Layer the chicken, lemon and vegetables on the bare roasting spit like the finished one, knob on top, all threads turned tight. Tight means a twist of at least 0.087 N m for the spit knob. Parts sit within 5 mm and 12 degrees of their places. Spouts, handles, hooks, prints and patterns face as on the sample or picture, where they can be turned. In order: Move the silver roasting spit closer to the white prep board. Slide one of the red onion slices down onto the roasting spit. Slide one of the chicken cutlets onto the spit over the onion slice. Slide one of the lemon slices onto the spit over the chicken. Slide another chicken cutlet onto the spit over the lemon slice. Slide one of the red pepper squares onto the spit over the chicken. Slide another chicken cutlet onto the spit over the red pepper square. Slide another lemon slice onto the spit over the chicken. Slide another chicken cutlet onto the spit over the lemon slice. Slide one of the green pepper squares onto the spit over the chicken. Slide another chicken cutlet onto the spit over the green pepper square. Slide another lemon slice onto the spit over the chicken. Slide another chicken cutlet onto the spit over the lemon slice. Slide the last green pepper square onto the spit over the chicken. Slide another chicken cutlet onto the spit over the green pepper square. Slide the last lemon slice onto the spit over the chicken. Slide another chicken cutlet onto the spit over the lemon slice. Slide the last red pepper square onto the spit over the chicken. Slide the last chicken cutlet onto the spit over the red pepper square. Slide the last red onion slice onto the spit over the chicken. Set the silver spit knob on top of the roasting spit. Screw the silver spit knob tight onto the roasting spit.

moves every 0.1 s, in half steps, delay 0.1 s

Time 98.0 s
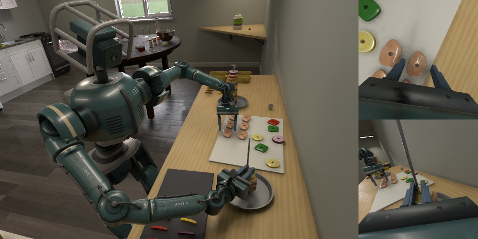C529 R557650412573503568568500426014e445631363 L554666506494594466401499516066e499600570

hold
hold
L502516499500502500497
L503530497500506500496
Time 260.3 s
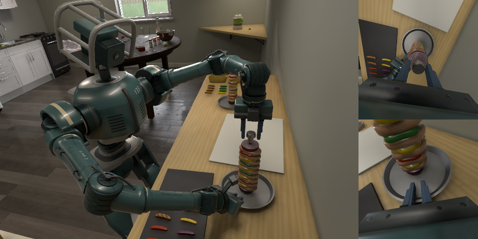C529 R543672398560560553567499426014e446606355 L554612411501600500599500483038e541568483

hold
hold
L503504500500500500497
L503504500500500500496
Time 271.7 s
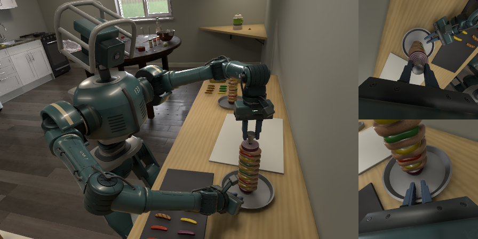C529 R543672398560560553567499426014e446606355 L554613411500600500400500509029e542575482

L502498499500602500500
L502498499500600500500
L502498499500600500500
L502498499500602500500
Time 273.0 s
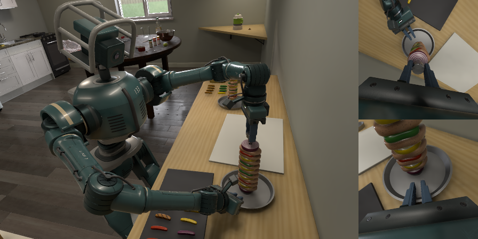C529 R543672398560560553567499426014e446606355 L554613411500600500501500600029e543576482

L503502497500578500500
L502502499500592500500
L502502499500594500500
L503502497500594500500
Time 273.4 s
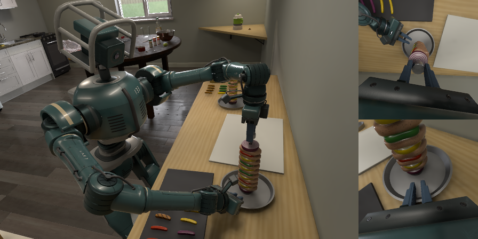C529 R543672398560560553567499426014e446606355 L554613411500600500559500581030e543577482

L503502497500588500500
L502504499500556500500
hold
hold
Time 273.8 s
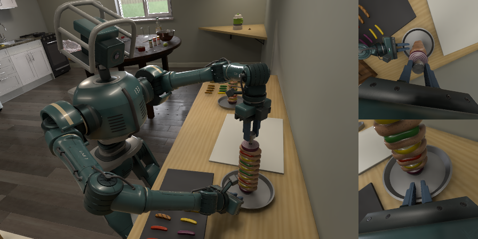C529 R543672398560560553567499426014e446606355 L554612411500600500586500550029e543577482

hold
L502502499501502502510
L502502499501502502509
hold
L502502499
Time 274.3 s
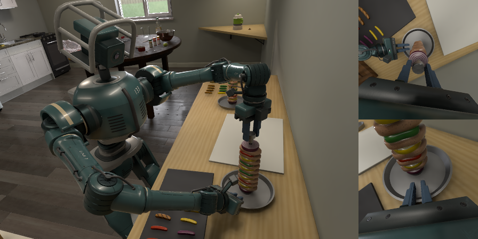C529 R543672398560560553567499426014e446606355 L554612411500600500587500550038e543577481

L502502499500484500500
L502502499500456500500
L502502499500438500500
L502500499500432500500
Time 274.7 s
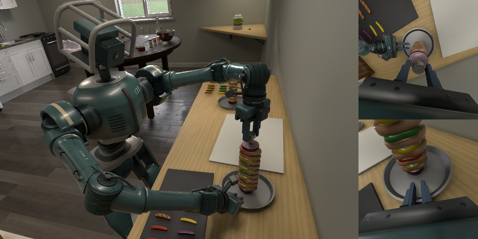C529 R543672398560560553567499426014e446606355 L554613411500600500574500567038e543577481

L503500500500446500500
L504502499500472500500
hold
L502502499
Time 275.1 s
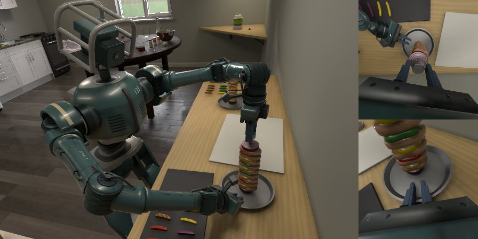C529 R543672398560560553567499426014e446606355 L554612411500600500550500587038e543577481

hold
L502502499500502500497
L502504499500500500497
L502504499500500500497
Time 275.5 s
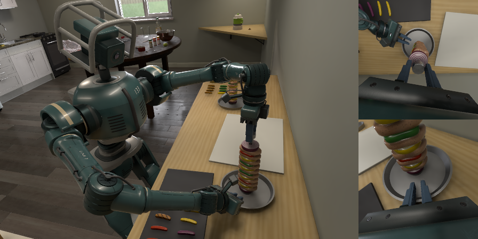C529 R543672398560560553567499426014e446606355 L554613411500600500550500587035e543577482

hold
L502502499500524500497
L502502499500568500500
L503502497500574500497
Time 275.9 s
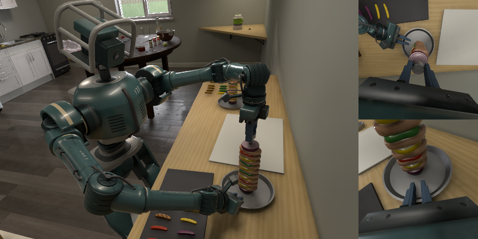C529 R543672398560560553567499426014e446606355 L554613411501600500562500579030e543577482

L502502499501540502500
L502502499501512502497
L502502499500502500497
L502502499500500500497
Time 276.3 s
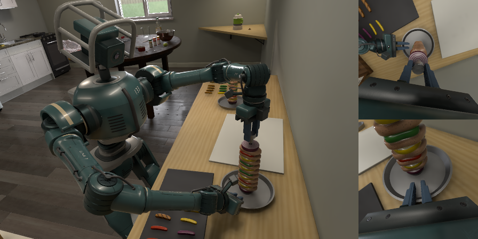C529 R543672398560560553567499426014e446606355 L554613411500600500580500560029e543578481

L502502499500500500509
L502500499
L502500499500478500500
L502500499500436500500
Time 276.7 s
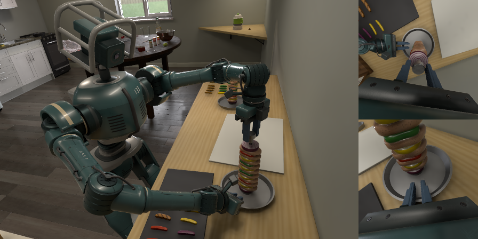C529 R543672398560560553567499426014e446606355 L554613411500600500576500565038e543578482

L502502499500408500500
L503502497498398501500e498488501
L503502497498398501500
L503500500500396500500
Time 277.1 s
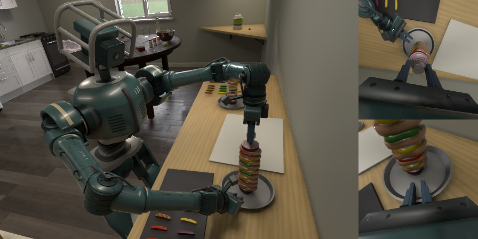C529 R543672398560560553567499426014e446606355 L554613410500600500524500597038e543577482

L503502500500396500500
L502502499500396500500
L502502499500396500500
L502502499500396500500
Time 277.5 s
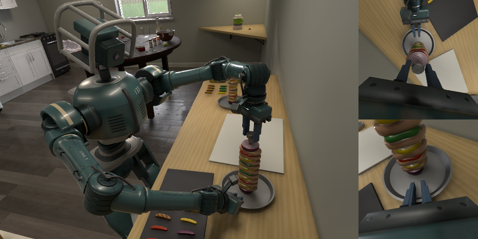C529 R543672398560560553567499426014e446606355 L554613411500600500440500580038e542575482

L502502499498398501500
L502502499498398501500
L503502500500396500500
L503502500500396500500
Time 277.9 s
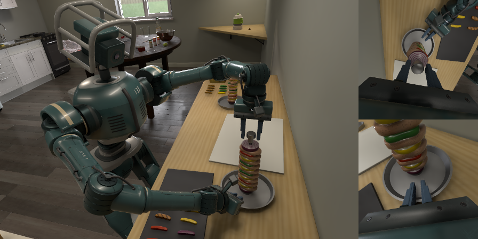C529 R543672398560560553567499426014e446606355 L554613411500600500403500525038e542575482

L502500499500396500500
L502500499500396500500
L503502497500398500500
L503504497500398500500
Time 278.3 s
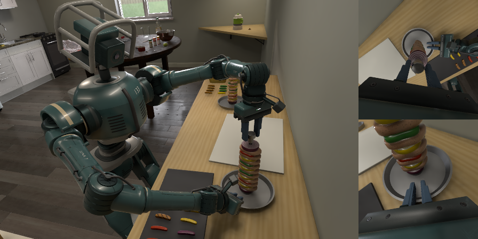C529 R543672398560560553567499426014e446606355 L554612411500600500419500442038e542574483

L502502499500396500500e497488503
L502502499500396500500
L503500500500398500500
L503502500498396501500
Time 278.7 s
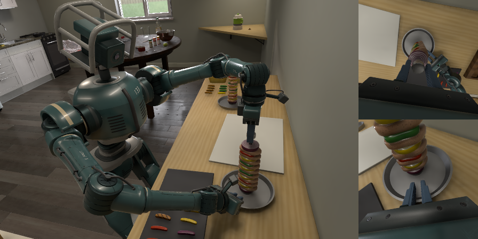C529 R543672398560560553567499426014e446606355 L554612411501600500483500402038e542572483

L502502499498396501500
L502502499500398500500
L502502499501398502500
L502502499500398500500
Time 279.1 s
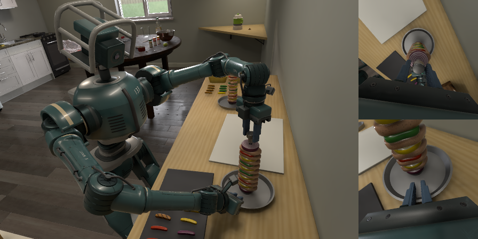C529 R543672398560560553567499426014e446606355 L554613411500600500557500418038e541571483

L502502499500396500500
L502502499500396500500
L504502499500420500500
L503502500500460500500
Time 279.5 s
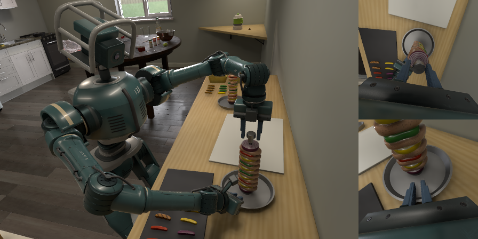C529 R543672398560560553567499426014e446606355 L554613411501600500597499475038e541569483

L502502499
hold
hold
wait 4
L502504499501500502497
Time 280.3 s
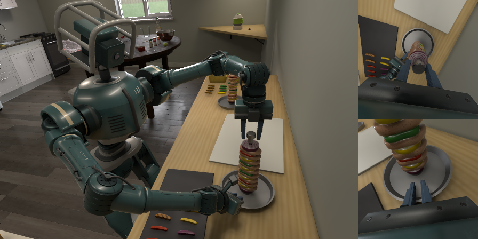C529 R543672398560560553567499426014e446606355 L554613411501600500598499479038e541569483

L502506499
L502504499500500500497e498492501
L503502500500508500500
L503500500500542500497
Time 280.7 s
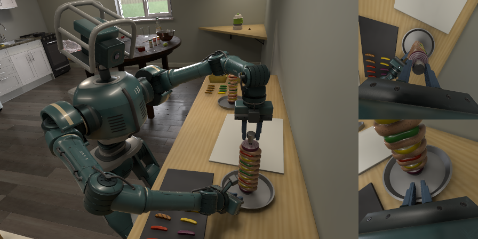C529 R543672398560560553567499426014e446606355 L554613411500600500597500477032e541568483

L502504499500580500500
L502502499500600500497
L502502499501602502500
L502502499501604502500
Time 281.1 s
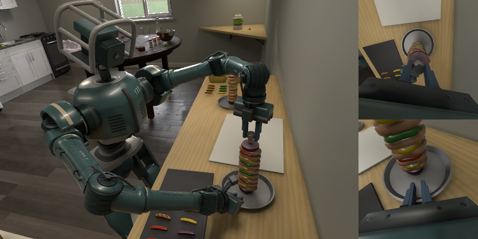C529 R543672398560560553567499426014e446606355 L554613411501600500569500428030e541570483

L502502499500604500500
L502504499500604500500
L502502499500596500500
L502504499500562500500
